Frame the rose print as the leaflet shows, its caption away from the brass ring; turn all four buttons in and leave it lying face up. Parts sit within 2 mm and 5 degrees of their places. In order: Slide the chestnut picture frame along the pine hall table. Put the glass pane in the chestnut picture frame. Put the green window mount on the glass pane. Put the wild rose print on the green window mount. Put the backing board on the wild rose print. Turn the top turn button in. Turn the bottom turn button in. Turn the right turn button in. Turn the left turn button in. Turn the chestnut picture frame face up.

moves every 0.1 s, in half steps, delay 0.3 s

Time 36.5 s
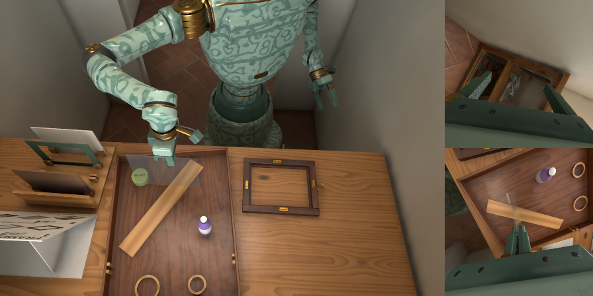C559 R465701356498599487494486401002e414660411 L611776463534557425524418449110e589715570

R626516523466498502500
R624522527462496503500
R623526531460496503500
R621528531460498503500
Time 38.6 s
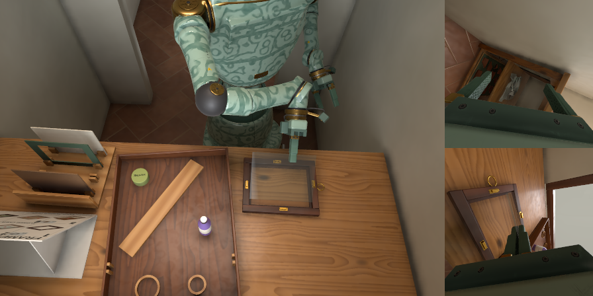C559 R551725368493559419502419441002e492670388 L611776463534557425524418449110e589715570

R506512499
R510506499
R510506497500500496500
R506508497499500494500
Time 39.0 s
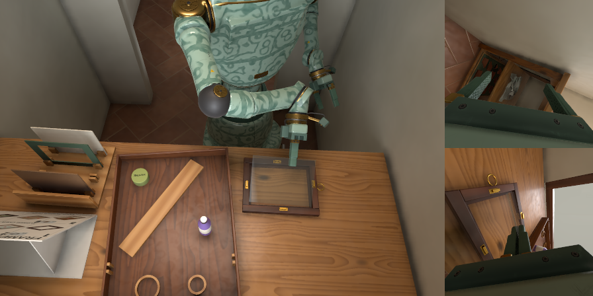C559 R552729366491556418502418443002e494673388 L611776463534557425524418449110e589715570

R498510498499498494500
R496510497497498494500
R495508495500500496500
R497502494
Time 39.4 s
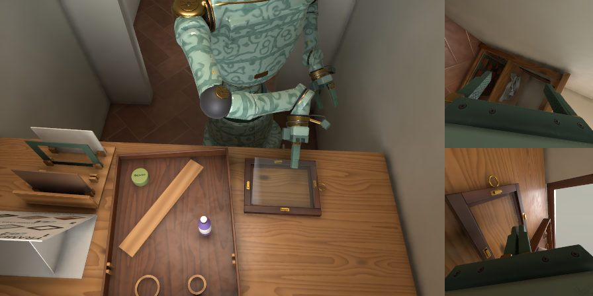C559 R554731366492557418500418443002e494675389 L611776463534557425524418449110e589715570

R500502496
R500502496502500500523
hold
hold
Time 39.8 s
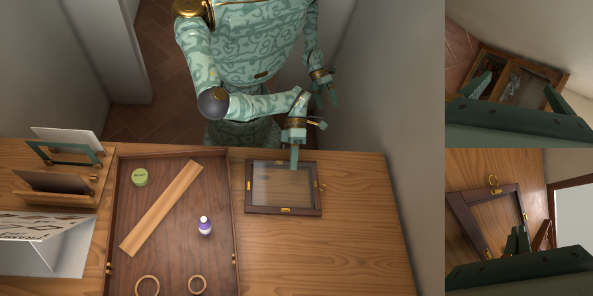C559 R553732365495556417498417444002e493676389 L611776463534557425524418449110e589715570

hold
hold
R498504502504500500500
R499510504508500499500
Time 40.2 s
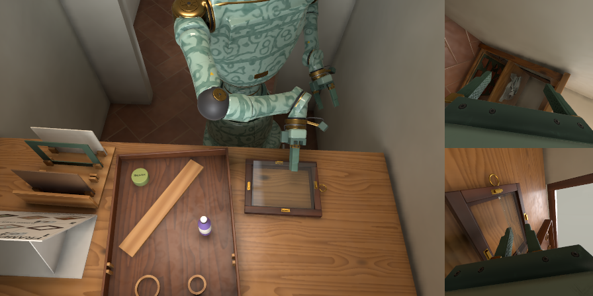C559 R553732365495556418498417444026e493676389 L611776463534557425524418449110e589715570

R499518508514502498500
R501522508518502498500
R501526510520500500500
R501526510522498499500
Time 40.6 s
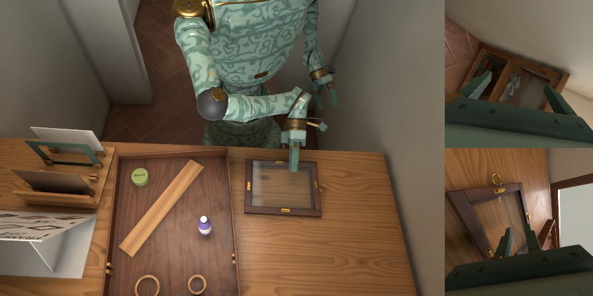C559 R553734365495560420498420440026e492676389 L611776463534557425524418449110e589715570

R499524510520500500500
R499520510516500498500
R500514514510500499500
R500506518506500499500
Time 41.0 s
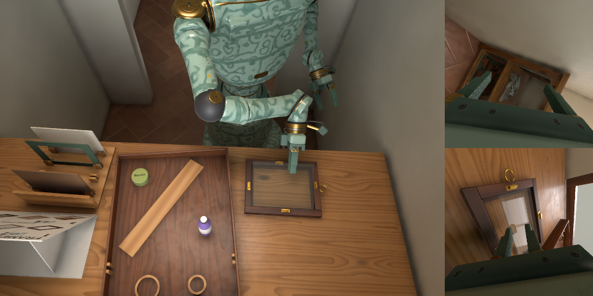C559 R553740367495571430497430429026e490678388 L611776463534557425524418449110e589715570

R501502522
R500500520
R500498516
R501498512
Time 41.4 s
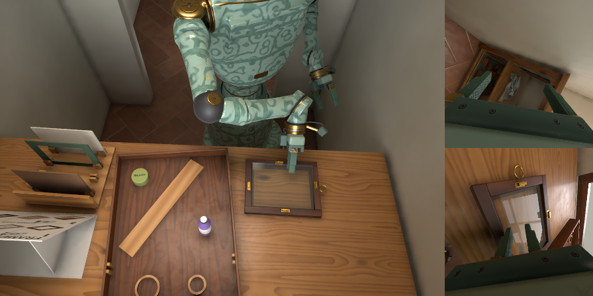C559 R553742370495576435496435424026e490679389 L611776463534557425524418449110e589715570

hold
hold
hold
hold
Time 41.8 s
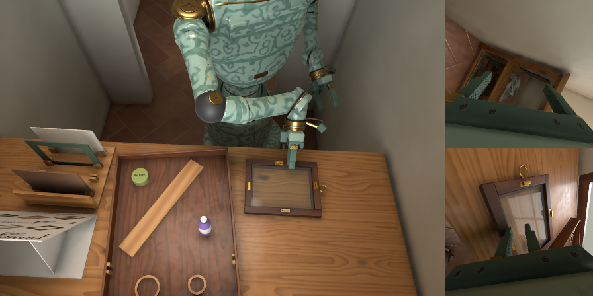C559 R553742373495576435496435424025e491679389 L611776463534557425524418449110e589715570

hold
R498490500
R494478501
R478464499504500500500e476468489
R457456495510500501500
R426456491518500500500
R400462486524502499503
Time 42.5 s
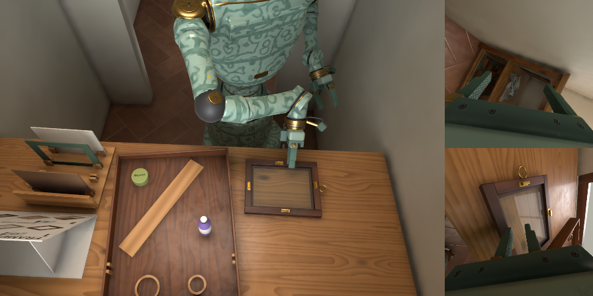C559 R553740373495576435496435424025e490678388 L611776463534557425524418449110e589715570

R383466484526502499500
R377468485528502499500
R375470487528500501500
R373470485530500500500
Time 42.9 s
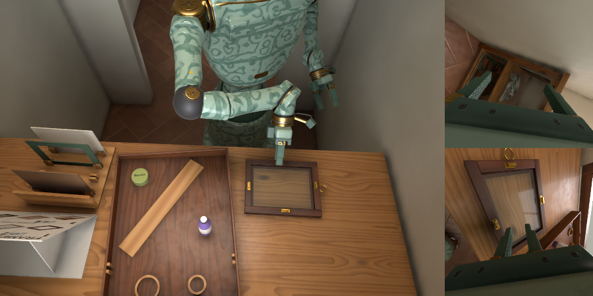C559 R539732372496583445496445417028e473670385 L611776463534557425524418449110e589715570

R373468485530502500500
R375468485528502501500
R374470489526502499500
R372470494524502499500
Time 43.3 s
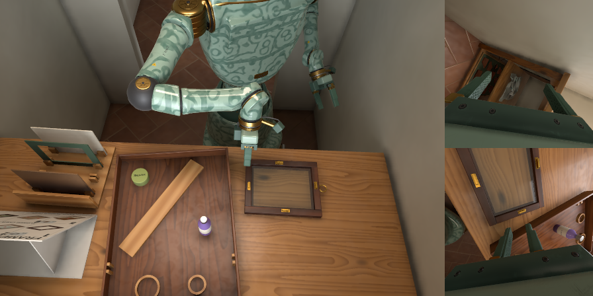C559 R513725369497593463495463407028e443666391 L611776463534557425524418449110e589715570

R371472500518502500500
R372476506512500502500
R370478510510500501500
R369478512508500501500
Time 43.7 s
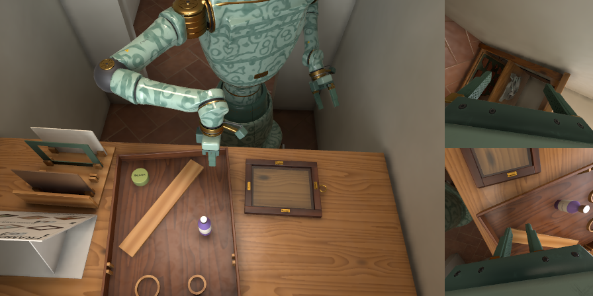C559 R486719368498598482494482402028e421663404 L611776463534557425524418449110e589715570

R369478512506502501500
R370478512506502501500
R371478514506500501500
R369478514506500501500e474508564
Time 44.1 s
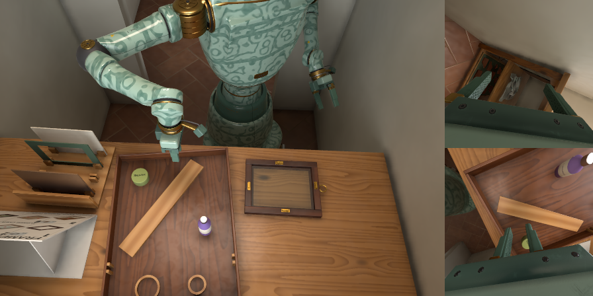C559 R459714370498599490494490401028e406663422 L611776463534557425524418449110e589715570

R369478514506500501500e481510557
R369478514506500501500e487510542
R371480514506502503500
R372484512
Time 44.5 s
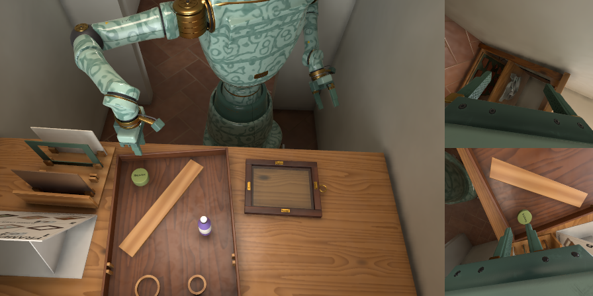C559 R432709373498600494494494400028e398663438 L611776463534557425524418449110e589715570

R374490512504500501500
R376496509
R388502508e500510498
R402504506
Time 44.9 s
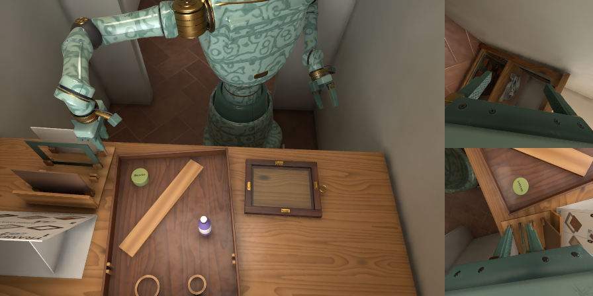C559 R405705376498600498493498400028e396665446 L611776463534557425524418449110e589715570

R430502505
R456500503
R478500503
hold
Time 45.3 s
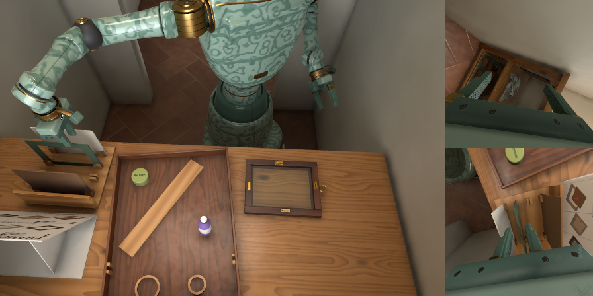C559 R382705378499600500494500400028e396666446 L611776463534557425524418449110e589715570

hold
hold
hold
R500504500
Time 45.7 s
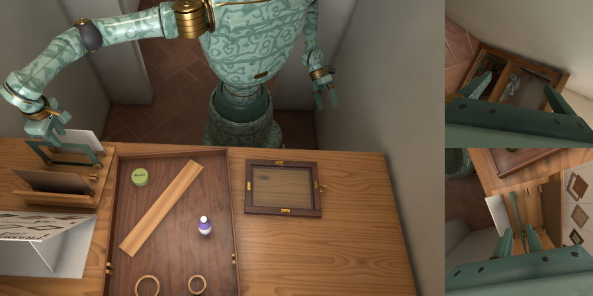C559 R376705378499600499494499400028e396666446 L611776463534557425524418449110e589715570

R500512500
R502524500
R502534500502500500500
R502540500
R502538500
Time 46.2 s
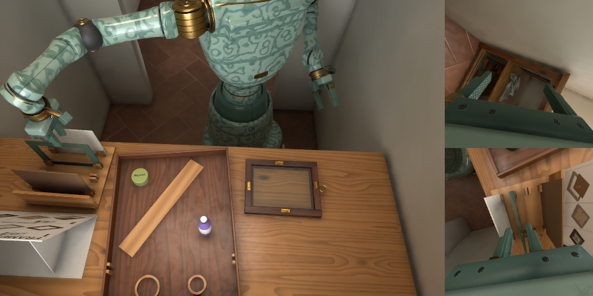C559 R376707378498600500493499400028e396666446 L611776463534557425524418449110e589715570

R500528500500502500500
R500516500
R502506500
R500502502
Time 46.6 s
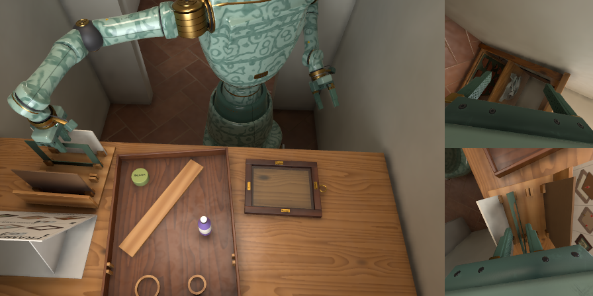C559 R376715378498600501493501400028e396667447 L611776463534557425524418449110e589715570

hold
hold
R500498500500500500471
hold
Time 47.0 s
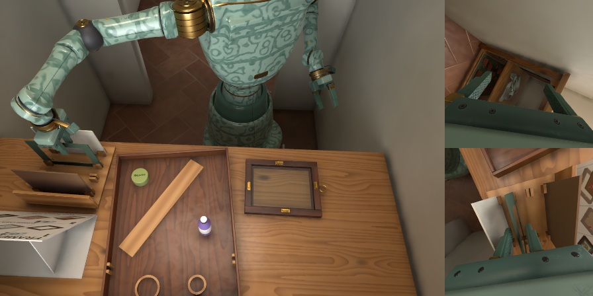C559 R377717378499600501492501400028e396667447 L611776463534557425524418449110e589715570

hold
hold
hold
R500500498500500500500
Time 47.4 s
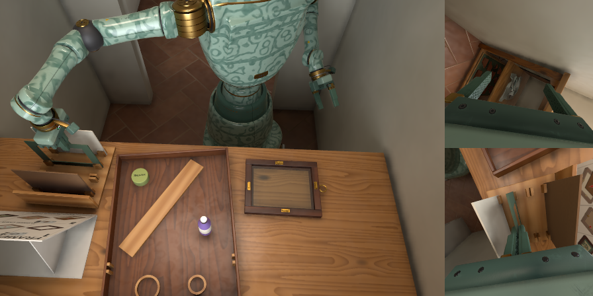C559 R376717378499600501492501400002e396667447 L611776463534557425524418449110e589715570

hold
hold
hold
R502494500
R502486500498500498500
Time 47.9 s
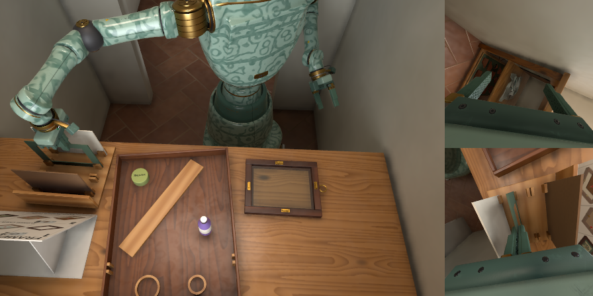C559 R376717378499600502493502400002e396667446 L611776463534557425524418449110e589715570

R502472500
R502458500e500504498
R510450499e501500496
R522448499
R548456498
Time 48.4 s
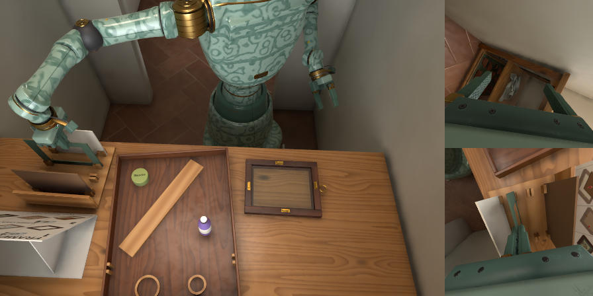C559 R377714378499600501493501400002e396666446 L611776463534557425524418449110e589715570

R572466497
R598478494
R616488494
R626496494
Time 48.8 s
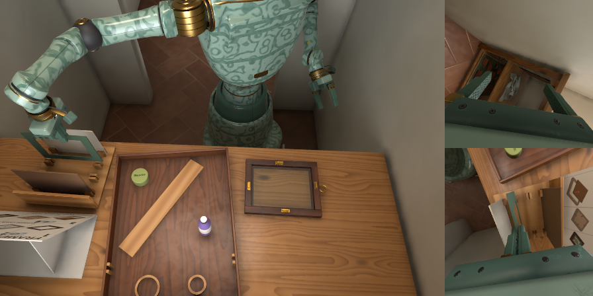C559 R382704378499600500493500400002e396666446 L611776463534557425524418449110e589715570

R630498492e508496471
R631500488
R631502482500500498500
R628500472496500497500
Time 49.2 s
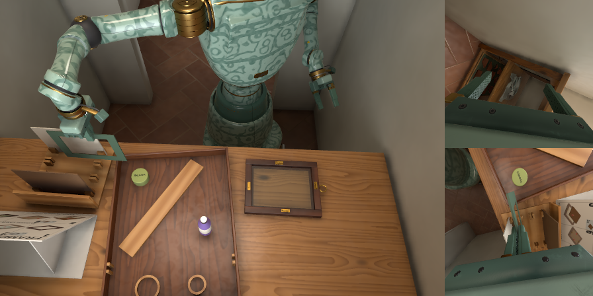C559 R405701376498600500493500400002e396663445 L611776463534557425524418449110e589715570

R626500462494500497500
R625500452492500499500
R625500450490500499500
R624502458486500498500e549496425
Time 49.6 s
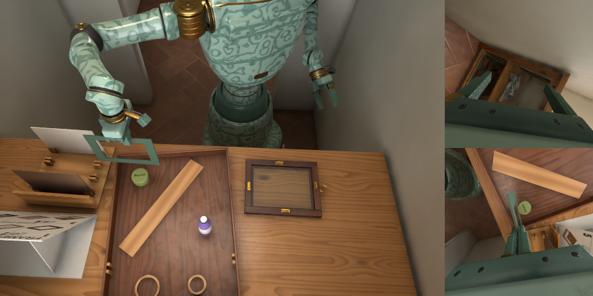C559 R432701372498600499493499400002e400662434 L611776463534557425524418449110e589715570

R627504466480500498500e554494431
R628504478474500499500e553496439
R631508488470500500500
R632508494468500498500
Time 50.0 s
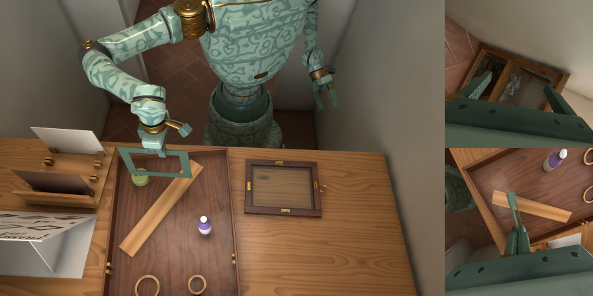C559 R458701362499600492492492401002e410662416 L611776463534557425524418449110e589715570

R631512500468498498500
R628516506464498498500
R627522515462500499500
R624526521460500499500
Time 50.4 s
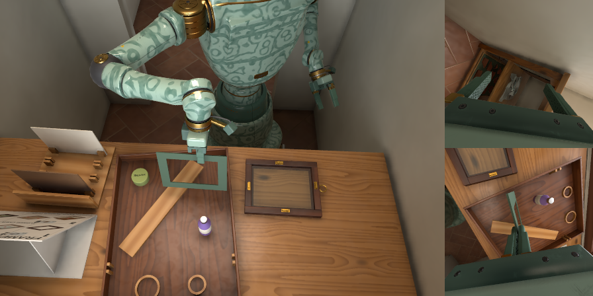C559 R485703358498596471492471405002e422662403 L611776463534557425524418449110e589715570

R622528525458500499500
R622530527458500499500
R620530527460500499500
R612534522466500498500
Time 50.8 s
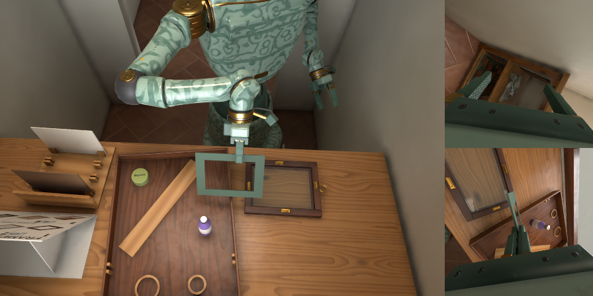C559 R512707360498584446492446416002e442664391 L611776463534557425524418449110e589715570

R601538518472500499500
R586542511482498500500
R569540506490498499500
R546532500
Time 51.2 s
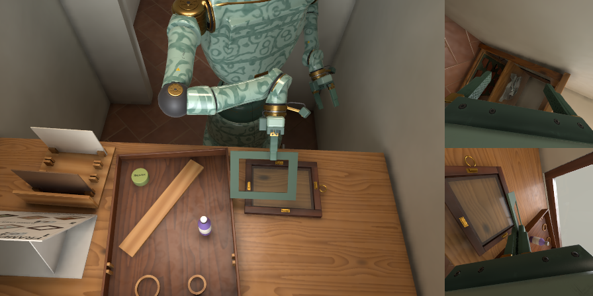C559 R537714364497566425492425435002e471668385 L611776463534557425524418449110e589715570

R528520499
R512510501498498500500
hold
hold
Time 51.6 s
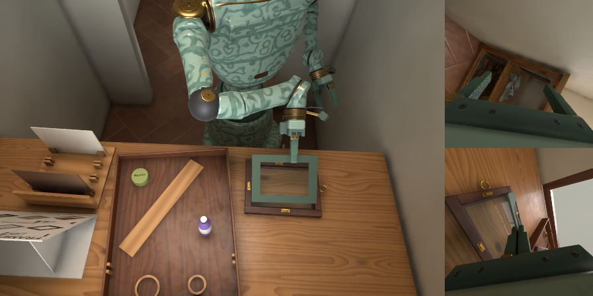C559 R552722366498559419492419442002e487675387 L611776463534557425524418449110e589715570

hold
hold
R500510498498502500500
R498518496496502500500
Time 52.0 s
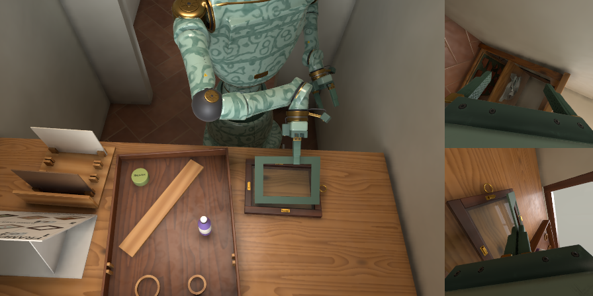C559 R554724366498558418493419442002e489676388 L611776463534557425524418449110e589715570

R498522498496500500500
R498520498
R492514499
R488508499
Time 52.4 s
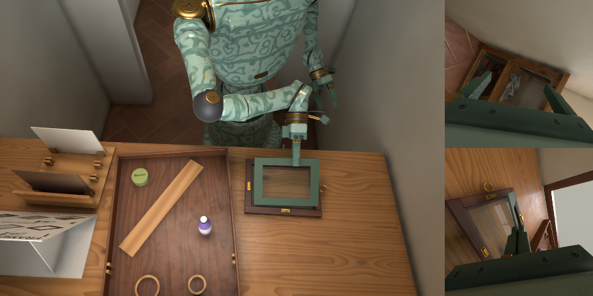C559 R554726365497556418493418444002e489678388 L611776463534557425524418449110e589715570

R490508499500500502500
R496510499501500506500
R500512496503500506500
R501514496503500506500
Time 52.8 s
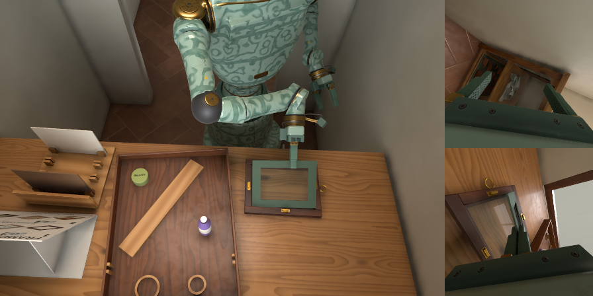C559 R552729365498556417493417445002e488679388 L611776463534557425524418449110e589715570

R501510494
R501506494502500500500
R499504494
R500504496502500498524
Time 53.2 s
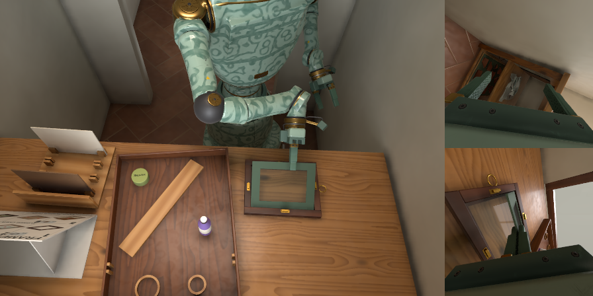C559 R552731364494555417498417445002e490680389 L611776463534557425524418449110e589715570

hold
R500500498
hold
hold
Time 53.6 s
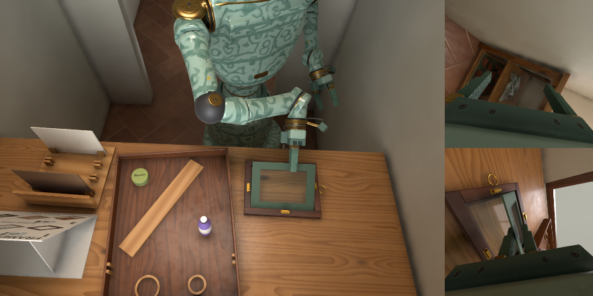C559 R552732363494556417498417444026e490681389 L611776463534557425524418449110e589715570

R500504502504500500500
R500510504508500499500
R499518508514500498500
R499526510520500500500
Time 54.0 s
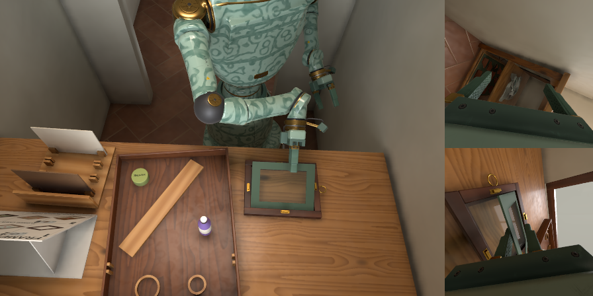C559 R552732363494556418497417444026e490681389 L611776463534557425524418449110e589715570

R499528510522500499500
R501528510520500500500
R501526512518500498500
R501522512516498498500
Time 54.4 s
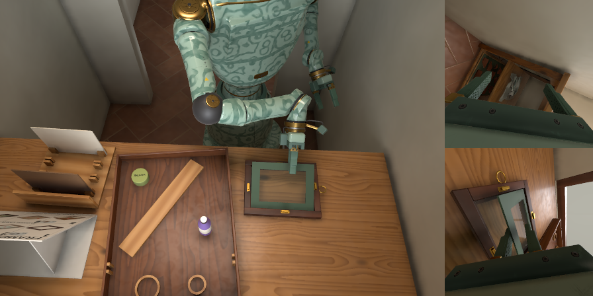C559 R552737365494566425497424435026e489681389 L611776463534557425524418449110e589715570

R500514514512498499500
R500508518506500499500
R500502520
R500500520
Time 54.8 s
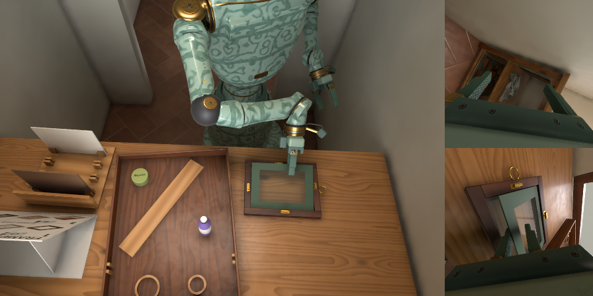C559 R553742367496575434496433426026e487683389 L611776463534557425524418449110e589715570

R500500516
R499500512
hold
hold
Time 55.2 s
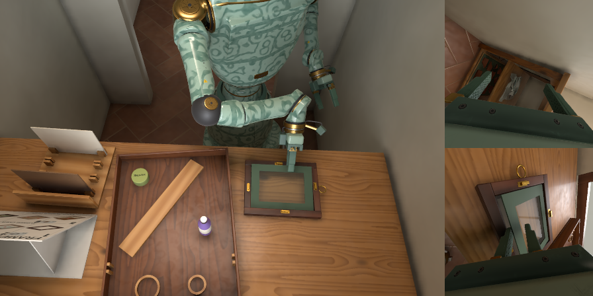C559 R553743371496575435496434425026e488684389 L611776463534557425524418449110e589715570

hold
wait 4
R500490502
R496478500502500500500
R480464498506500499500
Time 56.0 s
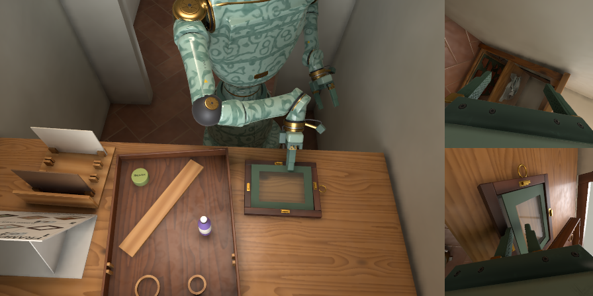C559 R553743372496575434496434425025e488684389 L611776463534557425524418449110e589715570

R457456495510500501500
R424456491516502500500
R400462488524502499503
R384466488528500499500
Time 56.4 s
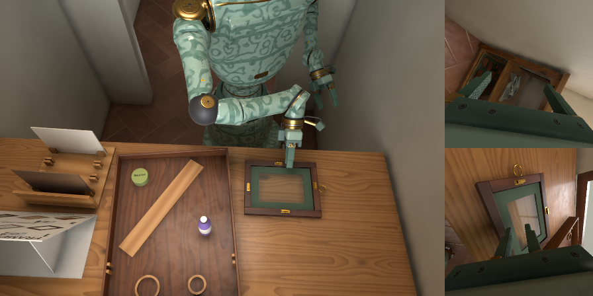C559 R550737372496577437496437423026e486681388 L611776463534557425524418449110e589715570

R377468487528500501500
R375470487530502500500
R375470487530502500500
R373468487530502500500
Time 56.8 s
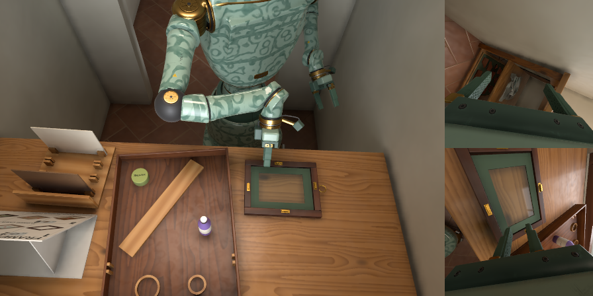C559 R529729370497587451495451413029e464675386 L611776463534557425524418449110e589715570

R374468489530502500500
R374468493526502499500
R373470500522500499500
R372474512518500500500
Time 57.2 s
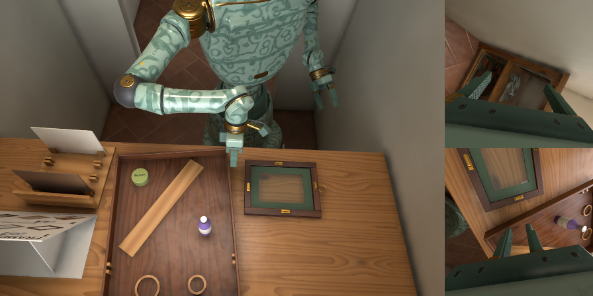C559 R502723368497596471494471404029e436669394 L611776463534557425524418449110e589715570

R373476520514500500500
R374478528508502501500
R373478530506502503500
R371478532506500503500
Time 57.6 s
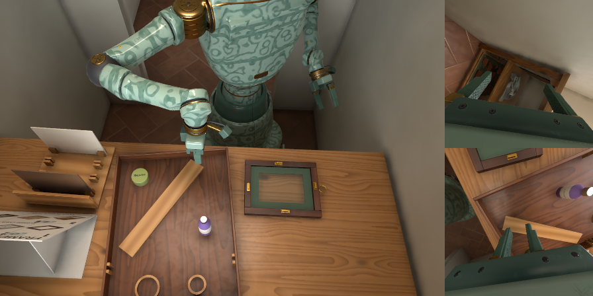C559 R476717370498599486493486401029e416665409 L611776463534557425524418449110e589715570

R371478532506500501500
R371478534508500501500e463500593
R373478532508500501500e473502588
R375480532506500501500e480500581
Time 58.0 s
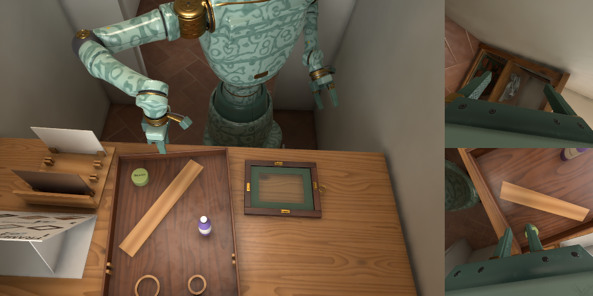C559 R449712376498600491493491401029e402663429 L611776463534557425524418449110e589715570

R373480532506502501500e487502570
R373480532506502501500
R374484528506500501500
R376490521
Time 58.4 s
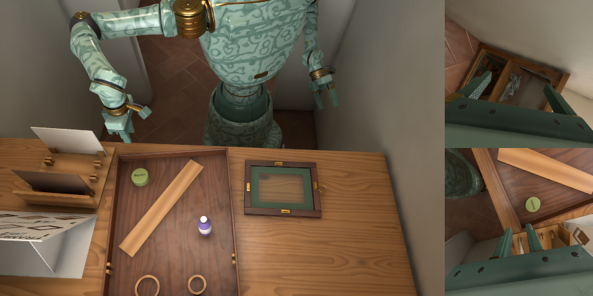C559 R423707383498600496493496400029e396662449 L611776463534557425524418449110e589715570

R379496517502500504500e499512522
R389502512e499514510
R402504508e500512500
R430502505e501510494
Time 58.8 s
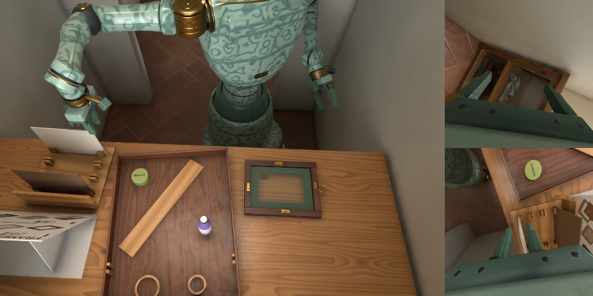C559 R397705389499600499493499400029e394662459 L611776463534557425524418449110e589715570

R456502503
R478500501
hold
hold
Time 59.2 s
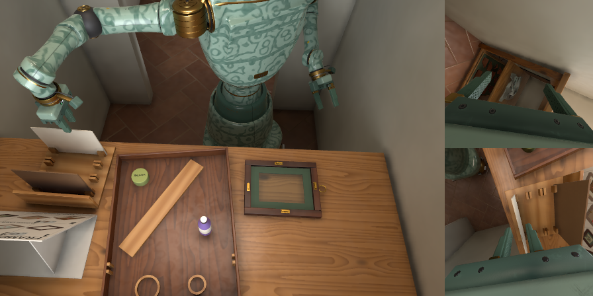C559 R379705391499600500493500400029e394665460 L611776463534557425524418449110e589715570

hold
hold
R500504500
R500512500
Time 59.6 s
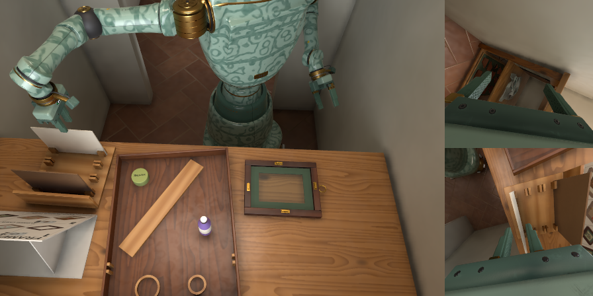C559 R378705391498600500493500400029e394665459 L611776463534557425524418449110e589715570

R500524500
R500534500502500498500
R500538500
R500536500
